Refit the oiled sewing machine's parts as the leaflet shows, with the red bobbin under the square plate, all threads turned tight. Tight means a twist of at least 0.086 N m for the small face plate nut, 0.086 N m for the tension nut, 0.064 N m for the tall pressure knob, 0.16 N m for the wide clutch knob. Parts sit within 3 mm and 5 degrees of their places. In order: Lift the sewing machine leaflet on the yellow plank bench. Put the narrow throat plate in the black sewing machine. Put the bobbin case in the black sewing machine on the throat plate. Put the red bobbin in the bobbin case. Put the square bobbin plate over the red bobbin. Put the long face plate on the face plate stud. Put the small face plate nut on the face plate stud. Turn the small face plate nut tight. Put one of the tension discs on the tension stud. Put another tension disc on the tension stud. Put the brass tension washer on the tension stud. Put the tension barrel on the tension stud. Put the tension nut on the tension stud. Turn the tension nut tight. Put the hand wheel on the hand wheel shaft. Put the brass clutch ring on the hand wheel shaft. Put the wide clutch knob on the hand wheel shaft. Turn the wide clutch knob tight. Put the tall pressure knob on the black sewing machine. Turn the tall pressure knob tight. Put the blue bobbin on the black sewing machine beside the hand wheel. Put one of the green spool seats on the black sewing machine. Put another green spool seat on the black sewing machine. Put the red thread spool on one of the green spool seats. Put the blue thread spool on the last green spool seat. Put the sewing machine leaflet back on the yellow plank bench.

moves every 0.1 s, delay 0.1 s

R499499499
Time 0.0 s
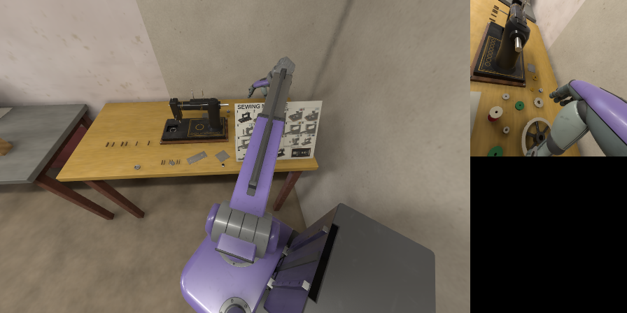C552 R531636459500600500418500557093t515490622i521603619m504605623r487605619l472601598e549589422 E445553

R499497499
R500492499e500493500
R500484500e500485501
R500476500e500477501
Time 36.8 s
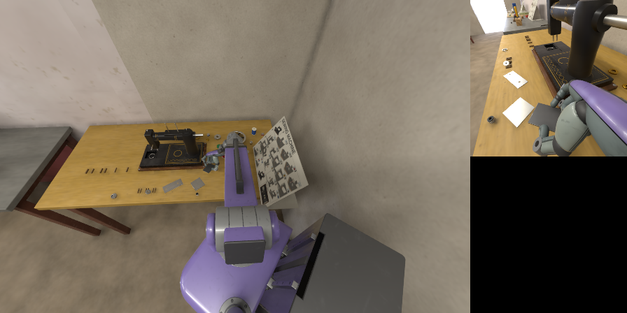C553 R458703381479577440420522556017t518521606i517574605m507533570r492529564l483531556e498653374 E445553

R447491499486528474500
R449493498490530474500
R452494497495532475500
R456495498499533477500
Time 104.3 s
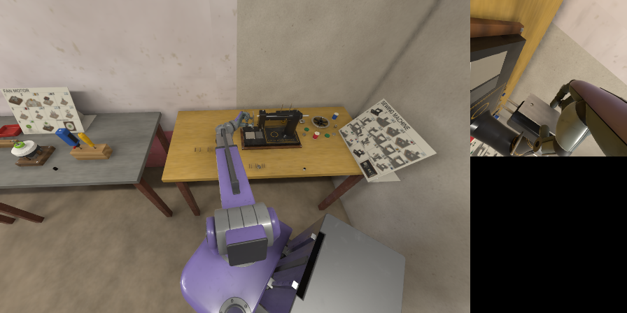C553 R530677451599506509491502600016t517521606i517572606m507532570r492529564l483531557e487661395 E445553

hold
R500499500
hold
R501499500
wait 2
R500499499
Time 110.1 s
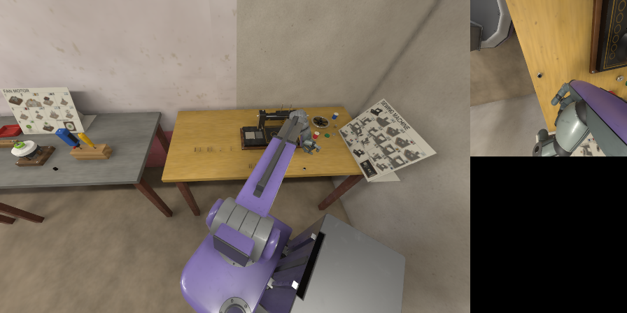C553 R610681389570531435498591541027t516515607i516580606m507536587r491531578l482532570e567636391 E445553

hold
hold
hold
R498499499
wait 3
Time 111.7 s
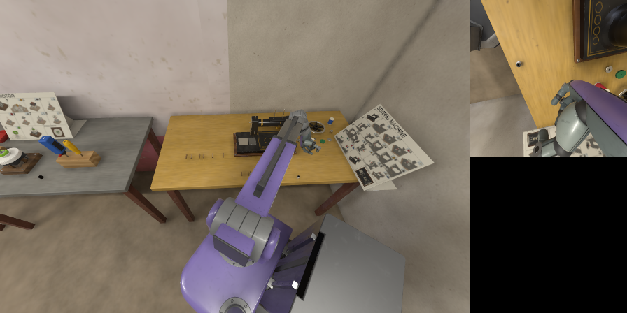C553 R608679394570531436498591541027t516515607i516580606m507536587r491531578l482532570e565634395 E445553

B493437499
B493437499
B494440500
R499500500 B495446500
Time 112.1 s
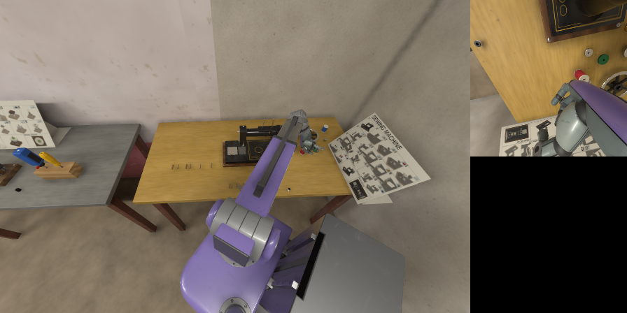C554 R610682390569531435498591541027t516515607i516580606m507536587r491531578l482532570e566637392 E445553

B495453500
B496463500
B497472500
B499484499
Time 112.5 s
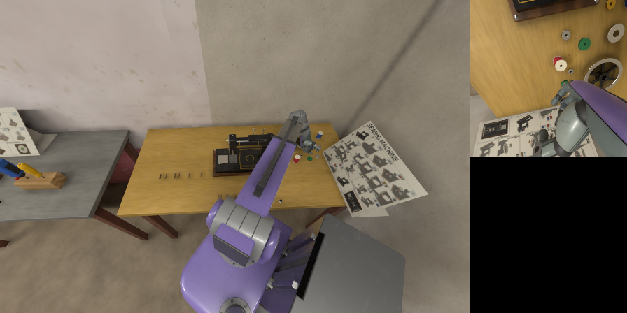C554 R609684390570531436498591541027t516515607i516580606m507536587r491531578l482532570e565638391 E445553

hold
hold
hold
hold
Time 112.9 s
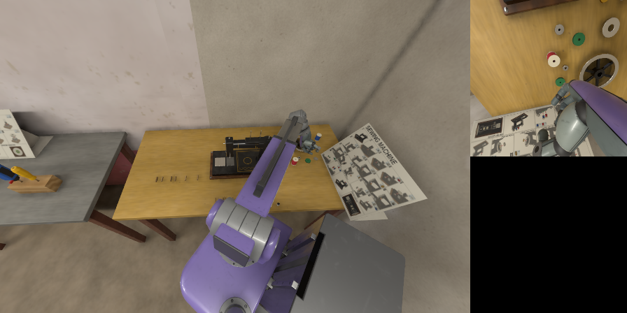C553 R606675395570531435498591541027t516515607i516580606m507536587r491531578l482532570e563630396 E445553

R500503504501497505500t500501500i500499499
R499506508502493512500t501505498i501496499
R499511514503488520500t501507497i501493499
R500515518504484527500t501509497i501490499
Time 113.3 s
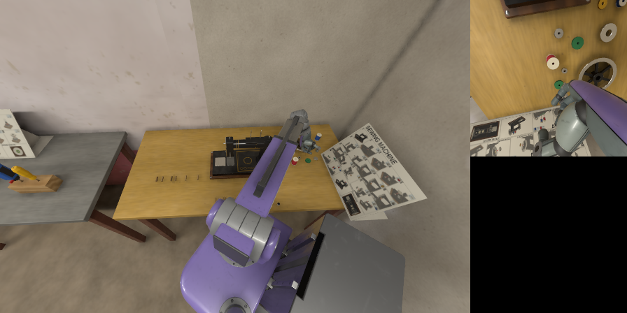C553 R606677397570536439490590542025t516517607i516578606m507536587r491531578l482532570e565630397 E445553

R500517521505481531500t500504499i500495498m500500499r500500499l501500500
R501518523505480534500t500500499i500499500m499500500l500500501
R501519525504480534500t500502500i500498501
R502519526504479535500t500503499i500496499l500501500
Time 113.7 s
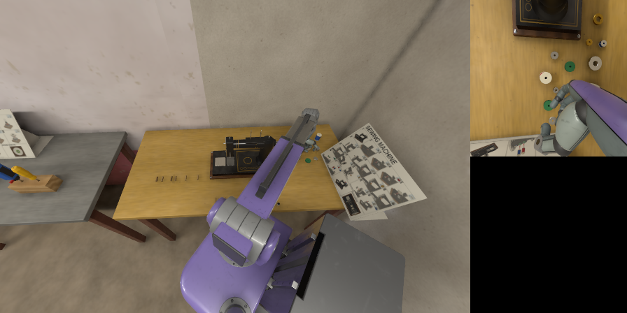C553 R606685406562565457447576538014t517524604i517571604m506536586r491532578l482532570e578628399 E445553

R501519525505479534500t501510497i502489496m501499496r500499496l501500497
R500518521506478533500t501501500i500499500m501500500r500499500l500500501
R496518512507477531500i499503502r500500501l500500501
R492519502509475530500i499505502
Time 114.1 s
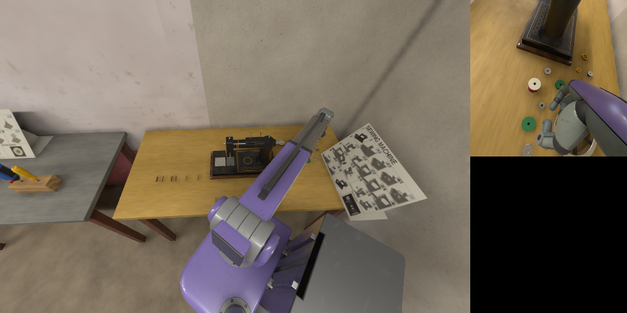C553 R605694416536590476411541520004t517530603i518564603m507535584r492531577l482532569e598634406 E445553

R488521494511476527500
R487523490511479523500
R490525492508486515500
R494524495504493507500
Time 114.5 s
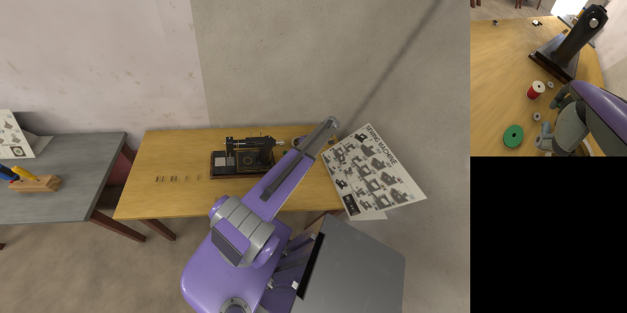C553 R601702416505600496400504492011t518527604i517569605m507536586r491531578l482532570e609646406 E445553

R497515498
hold
hold
R499499500
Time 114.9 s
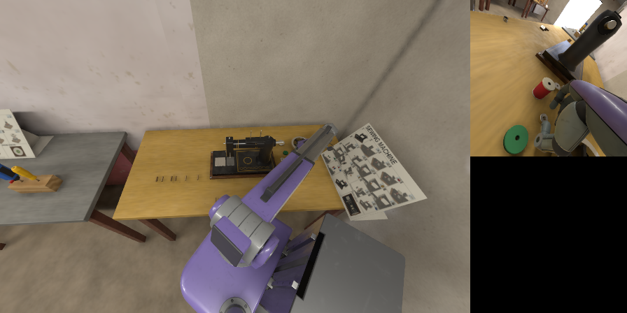C553 R599709415498600500401498486011t518527604i517569605m507536586r491531578l482532570e611653405 E445553

hold
R499502500
R499507500
R499511500
R499512500
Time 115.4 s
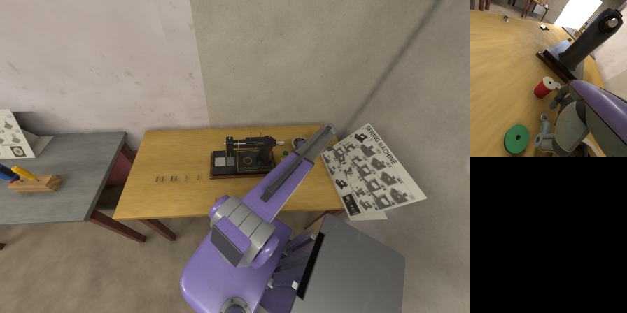C553 R599711415499600499401498486011t518527604i517569605m507536586r491531578l482532570e611654405 E445553

R499509500
hold
hold
hold
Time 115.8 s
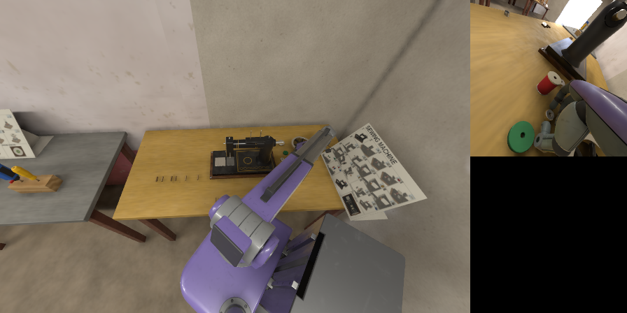C553 R599714415498600499401498486011t518527604i518569605m507536586r491531578l482532570e611658405 E445553

R499500500501501500500t500503500i500497500
R499501500t500505500i501496500
Ri501496500
Rt500503500i501496500
Ri500496500
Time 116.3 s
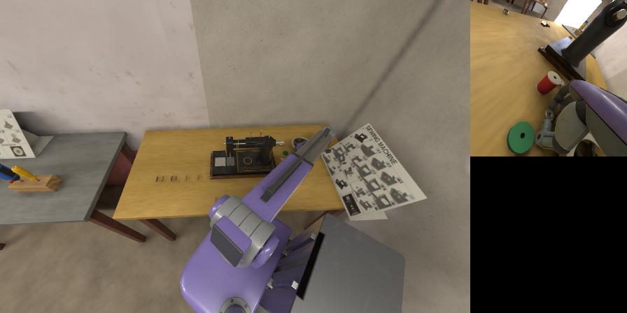C553 R599714415498600500401498487004t518531604i518565604m507536586r491531578l482532570e611658405 E445553

Rt500502500i500496500
Rt500502500i500496500
Rt500499500i500499500
Rt500501499i500498499m500500499r500499498l501500499
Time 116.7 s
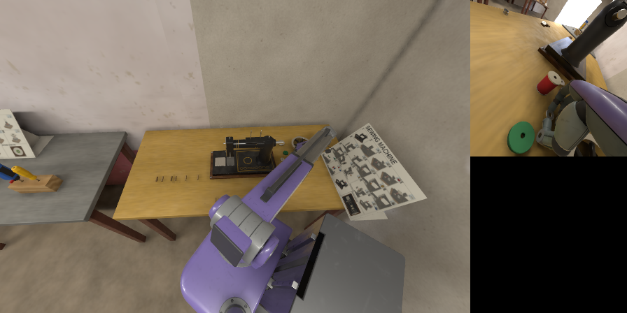C553 R599714415498600500401498487001t518532604i518561604m507536586r491531578l482532570e611658405 E445553

Rt501504498i501496498m500498496r500499496l501499496
R499498500t501506497i501495497r500499496l502499496
R499494499t500506497i501494497m500498496r500499496l502499496
R499491499m500498496r500499496l502500496
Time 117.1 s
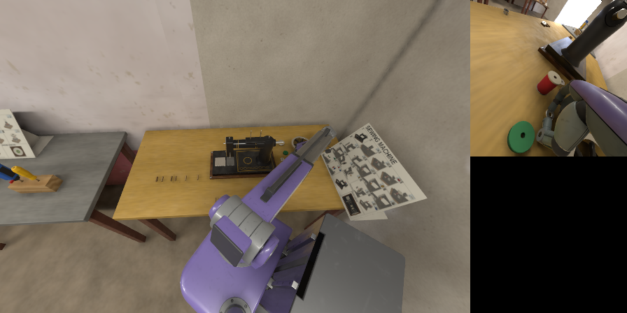C553 R599714415498600500401498487000t518533604i519561603m507534583r492530575l483531566e611658405 E445553

R499489499i501494498m500498496r500499496l501499496
R499488500m500499496r500499496l501499496
R499488500m500499496r500499496l500499496
R499489500i501493497m500499496r500499496
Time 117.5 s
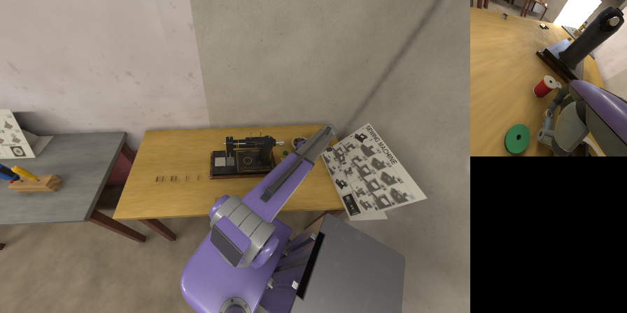C553 R599710415498600500401498487000t518534604i519561604m507532578r492529571l484530561e611655404 E445553

R499491500m500499496r500499496
R499494500m500500496r500500496l500501499
hold
hold
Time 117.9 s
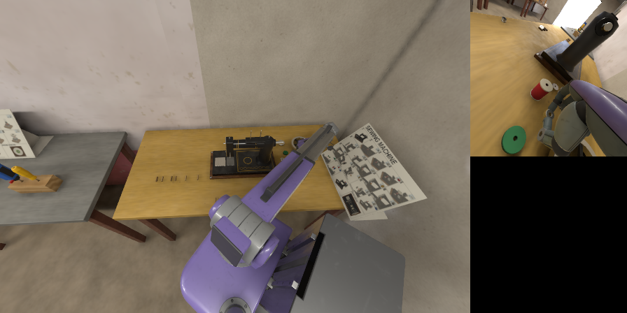C553 R599708415498600500401498487000t518534604i518561604m507532573r492528567l483530558e611652404 E445553

Rm500501498r500500497l501501499
hold
R499493499499499500500
R499484498
R501475489497496496500
R504471472493490489500
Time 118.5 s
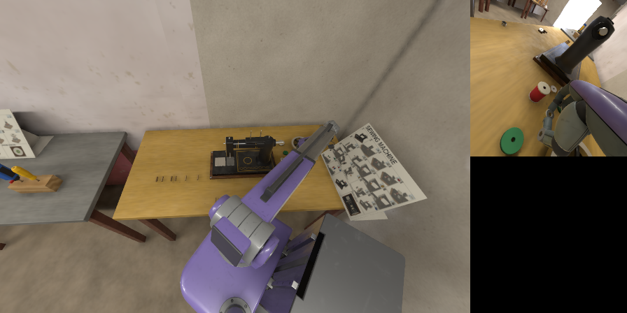C553 R599704415499600499401498486000t518534604i518561604m507533570r492528565l484531556e611650405 E445553

R507470457488485483500
R509472448485483480500
R511474444483484478500
R511475443482485476500
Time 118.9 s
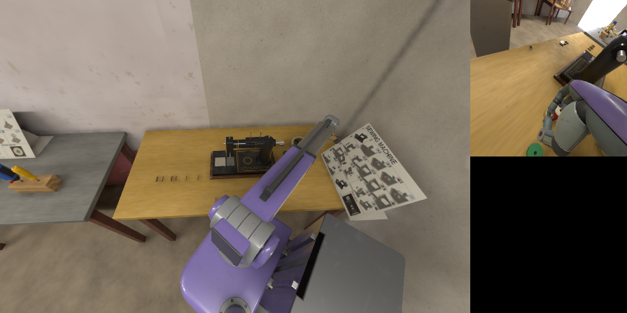C553 R604693398522596486408516466000t518534604i518561604m507533570r492528565l484531556e602638400 E445553

R511476444481487476500
R510476446481488476500
R509480454483490479500
R507485464487493483500
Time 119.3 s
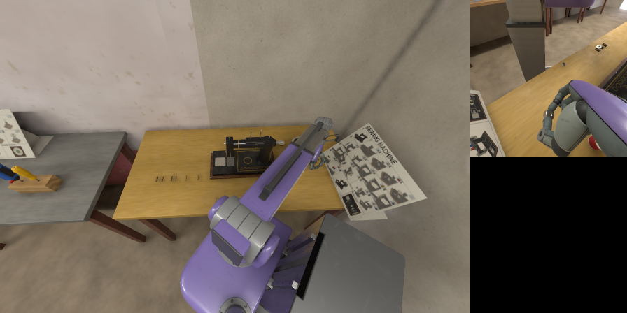C553 R610683376554579472423533445000t518534604i518561604m507533570r492528565l484531556e589633390 E445553

R504490478492496489500
R502495490
hold
hold
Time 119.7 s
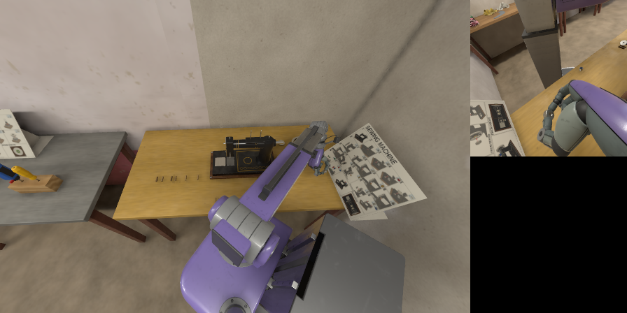C553 R612680368565569468430536438000t518534604i518561604m507533570r492528565l484531556e582633384 E445553

hold
hold
B503504500
B507510500
B513518500
